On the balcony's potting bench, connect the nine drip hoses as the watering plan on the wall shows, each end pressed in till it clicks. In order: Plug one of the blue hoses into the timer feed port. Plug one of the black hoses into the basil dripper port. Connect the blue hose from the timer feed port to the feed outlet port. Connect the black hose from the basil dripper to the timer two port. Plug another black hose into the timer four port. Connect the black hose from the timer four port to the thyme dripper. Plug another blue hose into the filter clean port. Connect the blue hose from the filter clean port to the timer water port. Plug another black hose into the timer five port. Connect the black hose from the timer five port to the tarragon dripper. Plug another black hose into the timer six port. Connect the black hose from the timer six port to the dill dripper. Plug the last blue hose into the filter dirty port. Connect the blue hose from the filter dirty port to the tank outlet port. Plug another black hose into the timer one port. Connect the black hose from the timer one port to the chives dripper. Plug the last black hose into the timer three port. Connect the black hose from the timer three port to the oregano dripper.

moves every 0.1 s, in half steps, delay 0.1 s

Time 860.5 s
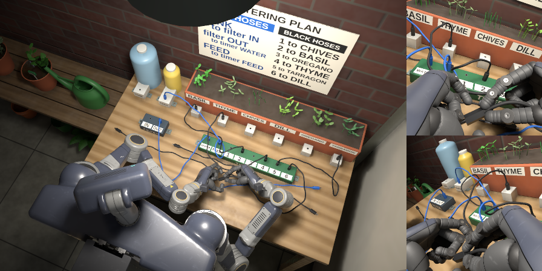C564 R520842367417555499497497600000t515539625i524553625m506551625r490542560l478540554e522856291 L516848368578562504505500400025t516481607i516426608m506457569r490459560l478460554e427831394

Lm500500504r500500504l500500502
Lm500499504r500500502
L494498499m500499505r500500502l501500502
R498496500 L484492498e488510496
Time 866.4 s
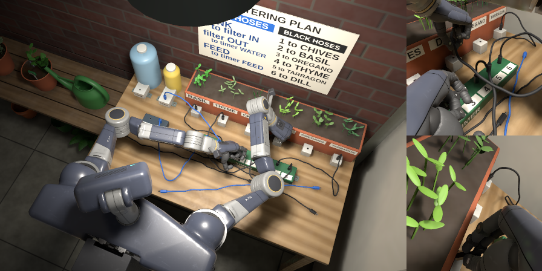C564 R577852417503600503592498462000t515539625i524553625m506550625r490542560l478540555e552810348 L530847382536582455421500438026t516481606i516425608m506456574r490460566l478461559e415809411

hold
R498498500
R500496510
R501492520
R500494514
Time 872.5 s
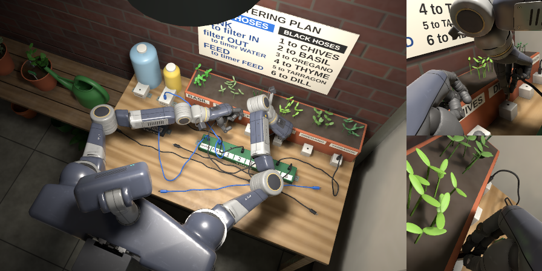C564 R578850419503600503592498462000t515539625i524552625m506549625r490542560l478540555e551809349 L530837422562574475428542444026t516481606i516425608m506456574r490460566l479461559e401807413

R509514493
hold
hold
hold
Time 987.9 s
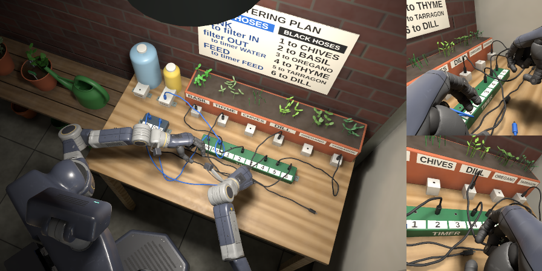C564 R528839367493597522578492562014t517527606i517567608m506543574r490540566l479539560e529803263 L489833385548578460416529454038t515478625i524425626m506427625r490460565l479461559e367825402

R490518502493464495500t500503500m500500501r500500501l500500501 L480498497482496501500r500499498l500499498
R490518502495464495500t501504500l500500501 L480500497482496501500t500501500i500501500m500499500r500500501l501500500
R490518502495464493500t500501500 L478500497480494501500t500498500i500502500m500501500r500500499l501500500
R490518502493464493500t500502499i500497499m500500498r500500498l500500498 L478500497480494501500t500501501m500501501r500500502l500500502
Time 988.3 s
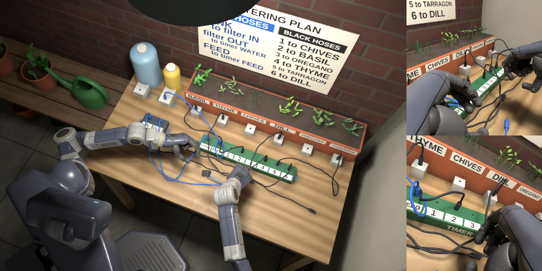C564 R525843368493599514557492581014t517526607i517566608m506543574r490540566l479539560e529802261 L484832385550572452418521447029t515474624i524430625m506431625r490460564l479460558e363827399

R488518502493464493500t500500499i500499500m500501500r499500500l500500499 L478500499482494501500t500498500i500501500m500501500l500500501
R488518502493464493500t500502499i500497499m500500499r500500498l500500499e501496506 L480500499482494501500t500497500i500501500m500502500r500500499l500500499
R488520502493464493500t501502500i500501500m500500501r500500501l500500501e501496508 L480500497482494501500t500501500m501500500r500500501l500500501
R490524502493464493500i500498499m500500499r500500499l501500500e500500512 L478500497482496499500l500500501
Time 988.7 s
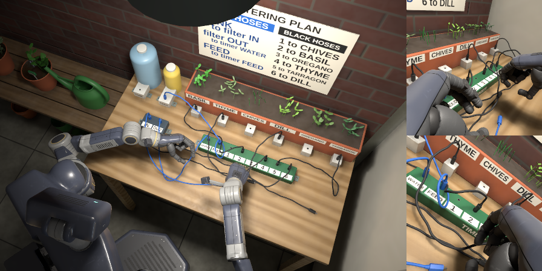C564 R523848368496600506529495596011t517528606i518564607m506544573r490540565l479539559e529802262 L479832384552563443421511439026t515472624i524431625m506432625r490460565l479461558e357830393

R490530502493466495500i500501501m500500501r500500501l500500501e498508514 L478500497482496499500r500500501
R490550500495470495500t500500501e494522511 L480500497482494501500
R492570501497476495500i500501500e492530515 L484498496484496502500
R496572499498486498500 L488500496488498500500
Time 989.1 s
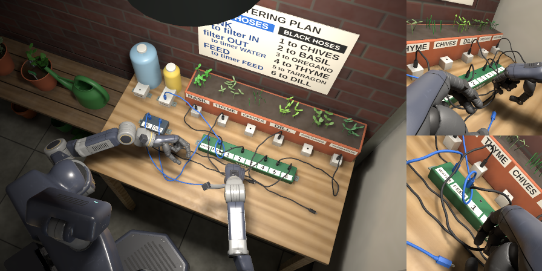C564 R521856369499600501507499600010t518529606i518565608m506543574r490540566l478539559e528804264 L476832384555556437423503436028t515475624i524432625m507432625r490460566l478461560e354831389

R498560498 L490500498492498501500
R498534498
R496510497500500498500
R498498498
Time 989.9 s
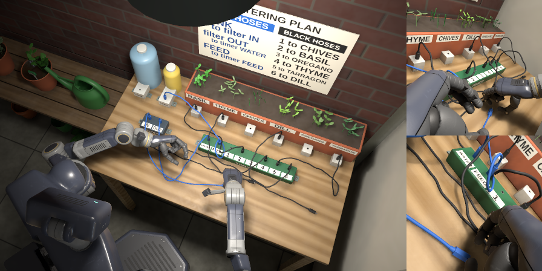C564 R521868369500600500501500600010t518529607i518565607m506543574r490540566l478539560e527810265 L474832383555551434424498435028t515475624i524432625m507432625r490460566l478461560e352832387

R498510498
R498522498
R498526498
R498522498
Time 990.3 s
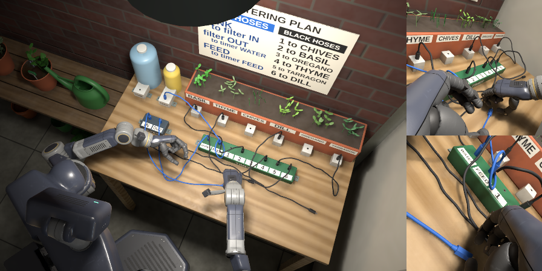C564 R521871369500600500501500600010t518529607i518565607m506543574r490540566l478539560e526811265 L474832383555551435424498435028t515475624i524432625m507432625r490460566l478461560e352832387

R498518498
R498518498
hold
hold
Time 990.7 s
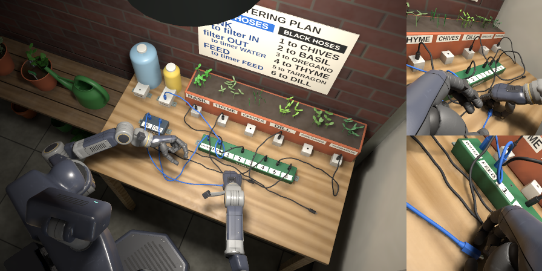C564 R521876369500600500501500600010t518529607i518565607m506543574r490540566l478539560e525814265 L474832383555552435424498435028t515475624i524432625m507432625r490460566l478461560e352832387

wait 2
Rt500504500i500496501
Rt500505500
Ri500495500
Ri501495500
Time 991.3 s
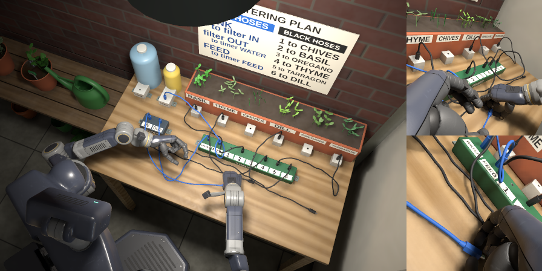C564 R520876369500600500501500600006t518532607i518562608m506543574r490540566l478539560e525814265 L474832383555551435424498435028t515475624i524432625m507432625r490460566l478461560e352832387

Ri501495500
Rt500498499i500499499
Rt500502498i500496498m500500498r500500498l501500498
Rt500504498m500500497r500500497
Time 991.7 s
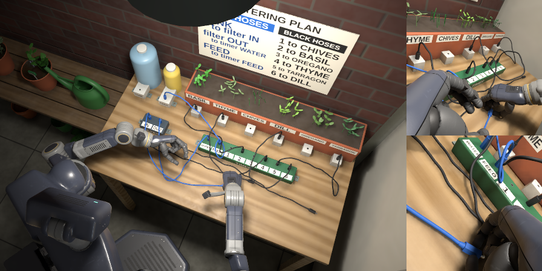C564 R520876369500600500501500600004t518533607i519559608m506543574r490540566l478539560e525814265 L474832383555551435424498435028t515475624i524432625m507432625r490460566l478461560e352832387

Rm500500497l501500497
Rm500500497r500500497
Ri501496499m500500497r500500497l500500498
Rm500500497r500500497l500500498
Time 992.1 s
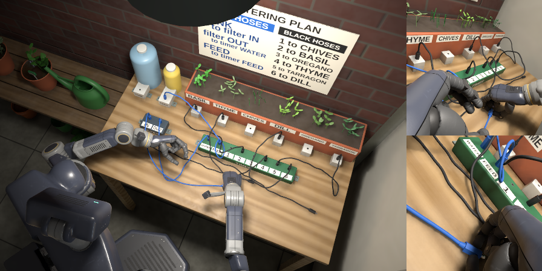C564 R520876369500600500501500600003t517533606i518558607m506543571r490540563l479539557e525814265 L474832383555551435424498435028t515475624i524432625m507432625r490460566l478461560e352832387

Rm500500497r500500497l500500498
R498498500t501505498i501495498m500500497l500501498
R496482499500502502500t501507497i501493497m500500497r500501498l500501498e506486501 L503500494
R492462499503506507500m500500497r500501498e507482495 L505502493
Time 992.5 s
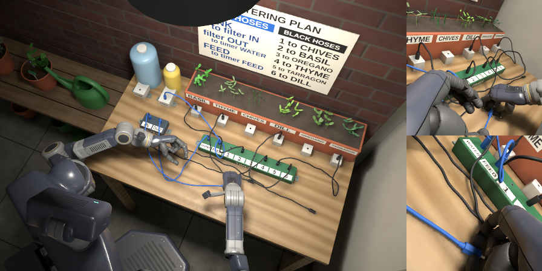C564 R520876369500600500501500600002t518534606i519558608m506544567r490540559l479540554e525814265 L474832383555551435424498435028t515475624i524432625m507432625r490460566l478461560e352832387

R482452497506512515500m500501498l500501498e504490486 L505502491
R472448498509518522500t501508497i501493497m500501498r499501498 L504502488
R468446497511522524500 L504502488
R466448497511524524500 L505502491
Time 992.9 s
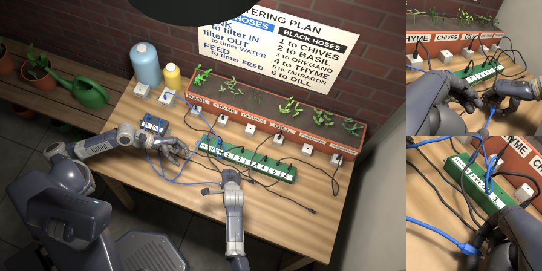C564 R516866369490599505510496599002t518534606i519557608m506544564r490541557l478541552e526812263 L475833382555551435424498435028t515475624i524432625m507432625r490460566l478461560e353833387

R468454499511522524500r500502499l500501499 L506502489
R468462499512522524500 L506502489
R470472497511522522500e493516481 L505502491
R470482497509520522500e492516485 L505502491
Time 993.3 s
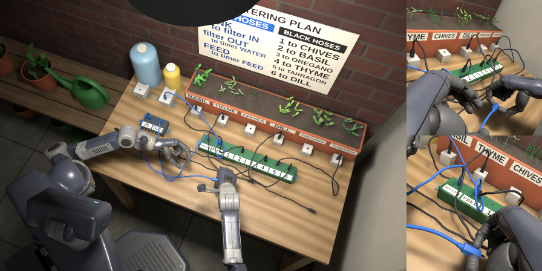C564 R508855369472594518531491595002t518534607i519557608m506545563r490543556l478542551e525815257 L477834380555551435424498435028t515475624i524432625m507431625r490460566l478461560e355834387

R470488497509518520500 L505502491
R472492498509518520500 L505502491
R472492498509518520500 L505502491
R472492498509518520500 L505502491
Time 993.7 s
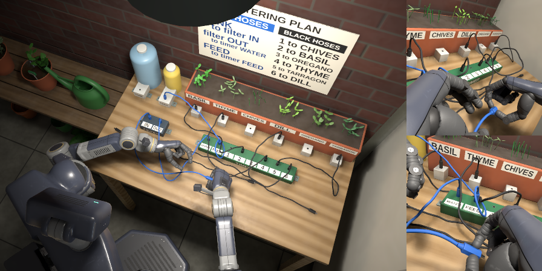C564 R501853370461588528545491589002t518534607i519557608m506545563r490543556l478542551e521822254 L478834378555551434424498435028t515475624i524432625m507431625r490460566l478461560e356835387

R470492497509518520500 L505502491
R470492497509518520500 L505502491500498500500e505500505
R470492497509518520500 L505504491
R470492497509520520500 L504504488
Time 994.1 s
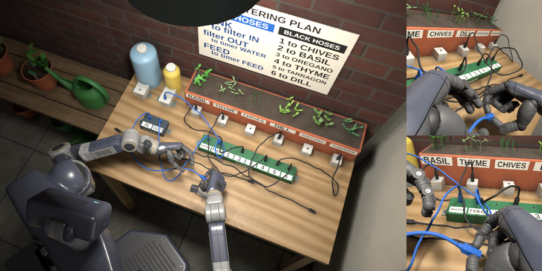C564 R495851370454580539557493582002t518534607i519557608m506545563r490543556l478542551e517828252 L480835377556551435425498434028t515475624i524432625m507431625r490460566l478461560e357835388

R470494497509520520500 L505502491
R470494497509518520500 L505502491
R474492498507514517500 L505502493
R480494497506512513500 L503502490
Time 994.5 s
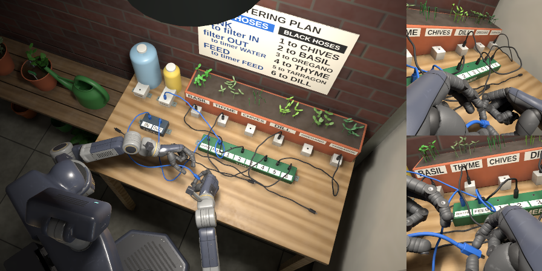C564 R489849370449569551569498572002t518534607i519557608m506545563r490543556l478542551e508839250 L481836375556552435425498434028t515475624i524432625m507431625r490460566l478461560e358836388

R488496496505508509500 L503500494
R496498497502502502500
hold
hold
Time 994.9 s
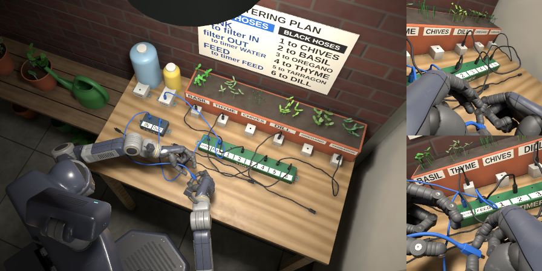C564 R486848370448564556574500568002t518534607i519557608m506545563r490543556l478542551e503843249 L482836374556551435425498434028t515475624i524432625m507431625r490460566l478461560e359836388

hold
hold
R496500497e506496501
R496502499e504496501
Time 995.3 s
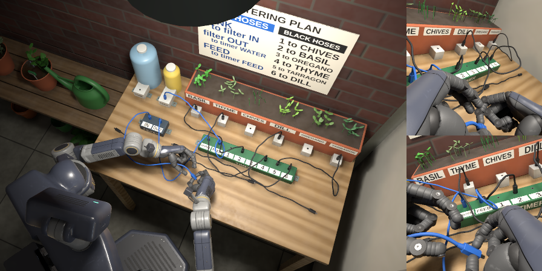C564 R486848370448564556573500568002t518534607i519557608m506545563r490543556l478542551e503843249 L482836374556551435425498434028t515475624i524432625m507431625r490460566l478461560e359836388

hold
hold
hold
hold
L499508494506498501500t500496500i500503500m500504500
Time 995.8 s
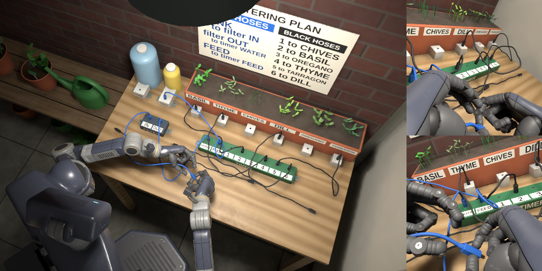C564 R486849370448564556573500568002t518534607i519557608m506545563r490543556l478542551e503843249 L482836374556551435425498434028t515475624i524432625m507431625r490460566l478461560e359836388

L500516490510496502500t500496499i500501500m499502499l500500499
L502516490510496502500t500497500i500501500m500503500l501500500
L502516490510496502500t500498500m500501500
L502518490512496504500t500494499i500503500m500503500r500500498l500500499
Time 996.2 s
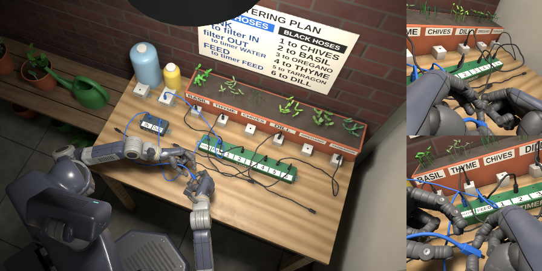C564 R486848370448564556573500568002t518534607i519557608m506545563r490543556l478542551e503843249 L482840373557556440427502432022t515471624i524433625m506434625r490460566l479461560e360839385

L501514492510496503500t500499500i500499500m499500500r499500500l500501500
L499508494506498501500t500495499i500502500m500503499r500500499l500500499
Lt500503501m500499501r500500501l500500501
hold
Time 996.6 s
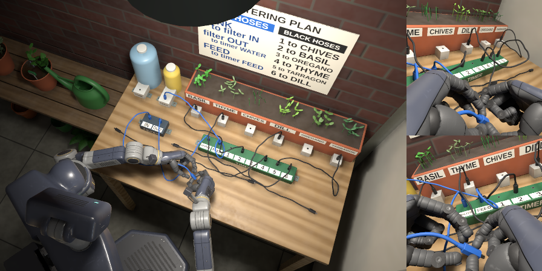C564 R486848370448564556573500568002t518534607i519557608m506545563r490543556l478542551e503843249 L483842372557560444428504431018t515468624i524434625m506436625r490460566l479461559e360841383

hold
hold
L500498498
hold
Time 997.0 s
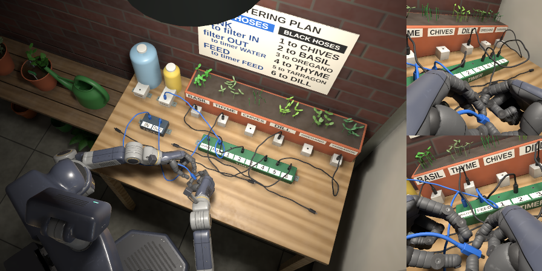C564 R486848370448564556573500568002t518534607i519557608m506545563r490543556l478542551e503843249 L483842372557560444428505431020t515470624i524436625m506435626r490460566l478461560e360841383

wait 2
Lt500495500i500504501m500506500
hold
Lt500495500i500505500m500506499
Lt500495500i500507500m500506500
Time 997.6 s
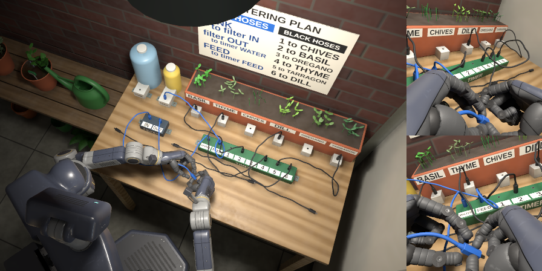C564 R486848370448564556573500568002t518534607i519557608m506545563r490543556l478542551e503843249 L483842372557560444428504431013t515467625i524438626m506439626r490460566l478461560e360841383

Lt500495500i500507500m500506500
Lt500500499i500506500m500505500
R498498498 Lt500497499i500503499m500501499
Lt500491498i499506498m500504498r500500498l501500499
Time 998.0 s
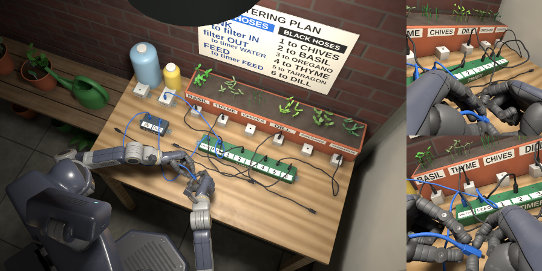C564 R486849370448564556573500568002t517534607i519557608m506545563r490543556l478542551e503843249 L483842372557560444428504431005t515465625i524444627m506445626r490460566l478461560e360841383

Lt501490498r500500497l501500497
hold
Lr500500497l501500497
Lt501493498i499505498r500500497l500500497
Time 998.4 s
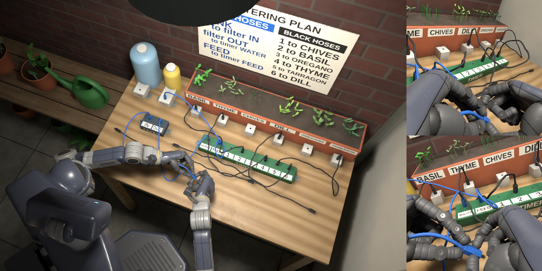C564 R486848370448564556573500568002t517534607i519557608m506545563r490543556l478542551e503843249 L483842372557560444428504431000t515462624i524446626m506448624r490460564l479461557e360841383

Lm500501500
Lr500499497l500499498
hold
Rt501504498i501497498
Rt501500500i500499500 Lr500499499l500499499
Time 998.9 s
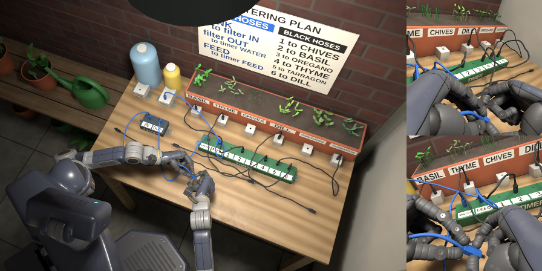C564 R486848370448564556573500568002t517534607i519557608m506545563r490543556l478542551e503843249 L483842372557560444428504431000t515462624i525447626m506449624r490459559l479460554e360841383

Rt500498500i500501500 L501500496t501494498
Rt500497500i499502500
Rt500496500i500504500 Ll500500501
Rt500493500i499509499m500499503r500499502l500499501 Lr500500501
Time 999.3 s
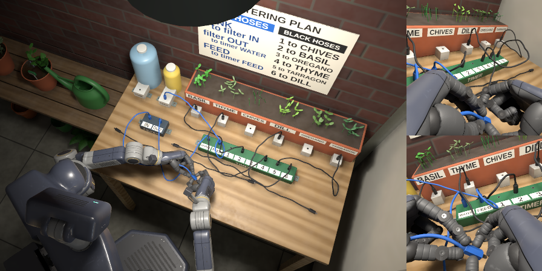C564 R486848370448564556573500568005t517532607i519558608m506545563r490543556l478542551e503843249 L483842372557560444428504431000t514461624i525447626m506449624r490458559l478459553e360841383

Rt499487501i498516499m500500506r500496504l501497503 Lt501496499i499503499
Ri498513500m500498507r500499505l500499504
Rt499494499m500500506r500499503l501498504
Rm500500505r500501505l501499506
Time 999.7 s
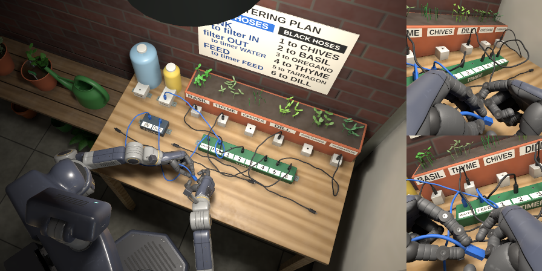C564 R486848370448564556573500568024t516520608i517573607m506544568r490540559l478540553e503843249 L483842372557560444428504431000t514461624i524447626m506449624r490458560l478459554e361841383

Rl501499504
Rm500500502
R503496492r500500502l500500501
R513492484m500500501l500500501 L498496498
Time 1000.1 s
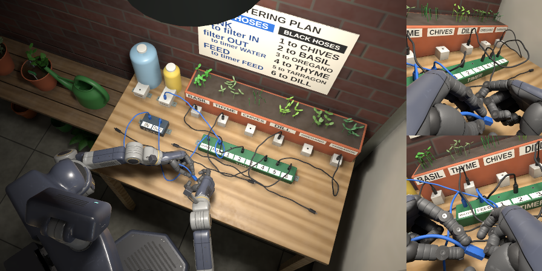C564 R486848370448564556573500568026t516519606i516575608m506543573r490541564l479539558e503843249 L483842372557560444428504431000t514461624i524447626m506449624r490458560l478459554e361841383

R517482478r500499501 L496494499
R515472478500500498500r500499501 L494492501500498502500
R505466493501502496500 L484486512499492504500
R487464516501502494500 L466478525498484510500
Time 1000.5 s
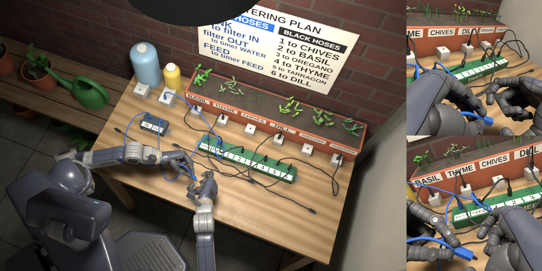C564 R490844366449565557574499568026t516519606i516575608m506543574r490540566l478539559e506840247 L482841373557561445429504430000t514461624i524447626m506449624r490458560l478459554e360841383

R471468532501502492500e518492551 L450470539500476514500e477484505
R464472539502502490500e517492559 L438464547500472516500e476476512
R463476541502502490500e511494562 L436460549499470518500e479472519
R465480541501504492500e504494563 L436460549499468520500e484466526
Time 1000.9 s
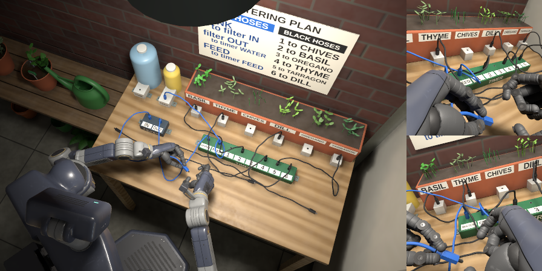C564 R485838372453567558574495567026t516519606i516575608m506543574r490540566l479539559e508839256 L472835381560566454441497419000t514461624i524447626m506449624r490458560l478459554e356838383

R465484541503504492500e503494563 L438464551497468520500e485460532
R463488541503502490500e501492563 L441468554497468520500e485454534
R461490541502502490500 L445472558499468520500e487452534
R463494541501504492500 L446478561499468520500e489450531
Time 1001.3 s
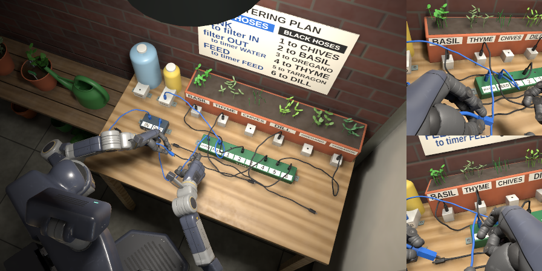C564 R476834383459569559575488565026t516519606i516575608m506543574r490540566l479539559e509837274 L457827395559575470467488406000t514461624i524447626m506449624r490458560l478459554e351827391

R463498541501502492500 L448482563499468520500e490452529
R463498541502502490500 L452486565499468520500e492454527
R463500541503504490500 L456488566497470520500e494458525
R463502541503504490500 L455490568497468518500e497456522
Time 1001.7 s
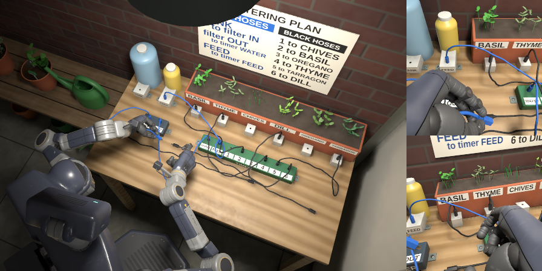C564 R468834393466572561575482563026t516519606i516575608m506543574r490540566l479539559e506834287 L445824410553583482493483402000t514461624i524447626m506449624r490458560l478459554e349817396

R463502541501502492500 L455490568499468520500
R463500541501502492500 L455490568499468520500
R463502541502502490500 L455490568499468520500
R463500541503502490500e474480553 L455490568499468520500e501452518
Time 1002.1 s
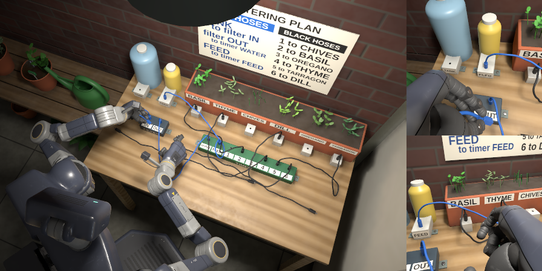C564 R461835402471573562575478562026t516519606i516575608m506543574r490540566l479539559e502832296 L436823424545589491517482403000t514461624i524447626m506449624r490458560l478459554e349810399

R463500541503504490500e474478551 L457494568499468518500e495430517
R461502541502504490500e468480550 L459498573501468518500e502434516
R461502541501502492500e464480547 L464504579499468520500e517458521
R463500541503502492500e463480545 L472514589499470520500e533474525
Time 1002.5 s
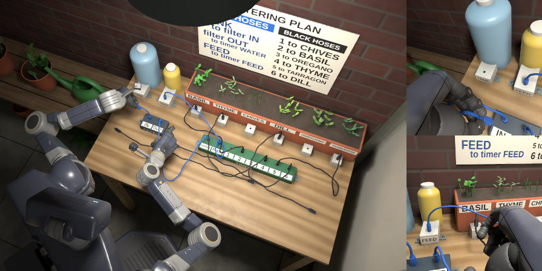C564 R453835412478574564575471560026t516519606i516575608m506543574r490540566l479539559e496828307 L425822441532595500542485411000t514461624i524447626m506449624r490458560l478459554e348797403

R465502541503502490500e461480543 L484528593499472518500e542484527
R463500541502502490500e457478542 L494538592500476514500e550492528
R463500541501504492500e453476541 L500546591500478512500e557500527
R463500541501504492500e452476539 L505550588502480512500e565504528
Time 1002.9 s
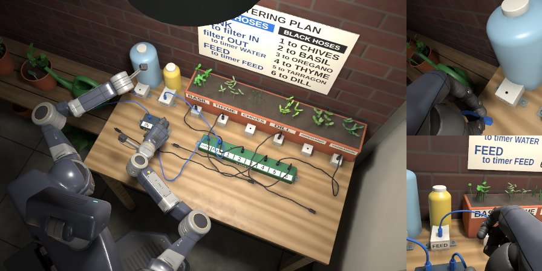C564 R445836422484574565573465558026t516519606i516575608m506543574r490540566l479539559e487823317 L421828462519598503562490422000t514461624i524447626m506449624r490458560l478459554e357793409

R464500537502502490500e452478533 L508556578502484510500
R469500534503502492500e453480527 L508562564501488508500
R473500528503502494500e458482522 L506564541501492506500
R479500519501502494500e467484517 L504560517502496502500e528540500
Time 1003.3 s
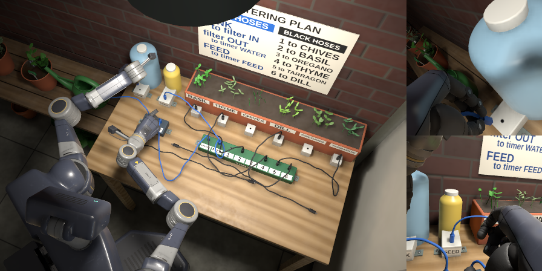C564 R437837431490574566572460556026t516519606i516575608m506543574r490540566l479539559e476818324 L421841480511599504572495431000t514461624i524447626m506449624r490458560l478459554e370794414

R486498510 L502544502
L501518496
L501502496
hold
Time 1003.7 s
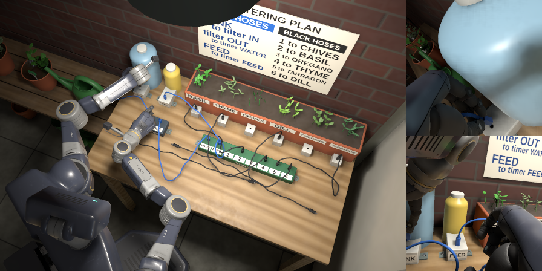C564 R434837435492575566572458556026t516519606i516575608m506543574r490540566l479539559e471816327 L421850483509599505574496432000t514461624i524447626m506449624r490458560l478459554e373800414

hold
hold
hold
R498484498
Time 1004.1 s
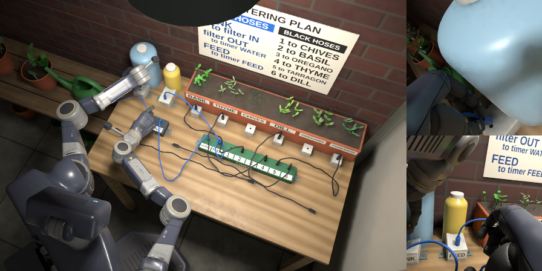C564 R434837434492575566572458556026t516519606i516575608m506543574r490540566l479539559e471816326 L421850483509599505574497432000t514461624i524447626m506449624r490458560l478459554e373800414

R501472496
R501468496
R501474496
R499484496
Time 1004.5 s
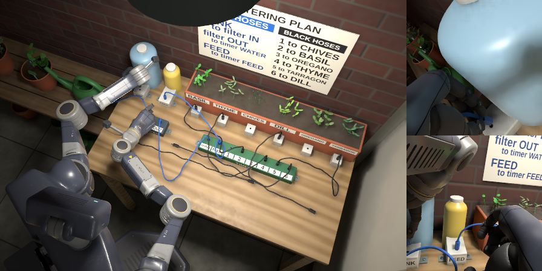C564 R434832434492574566572458556026t516519606i516575608m506543574r490540566l479539559e472815327 L421850483510599505574496432000t514461624i524447626m506449624r490458560l478459554e373800414

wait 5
R501498496
hold
hold
R500498498
hold
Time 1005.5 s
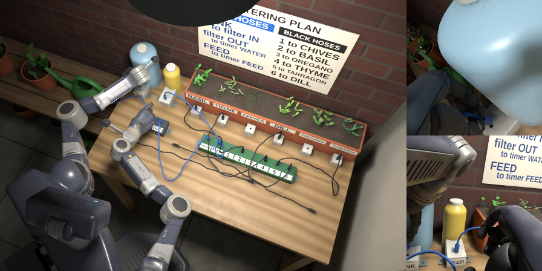C564 R434831434492575566572458556026t516519606i516575608m506543574r490540566l479539559e472814327 L421850483510599505574496432000t514461624i524447626m506449624r490458560l478459554e373800414

L499500496
L496504489
L490508484
L492504489
